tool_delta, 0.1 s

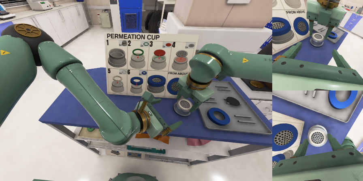R 218 348 244, 9 99 4, 45 -1 -89, 67. L 121 330 191, 81 38 45, 48 0 -88, 104. Base. Camera 1307, 0 74 67, 100 0 0

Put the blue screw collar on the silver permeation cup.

R501500497500500500500 L500500505 B500500500
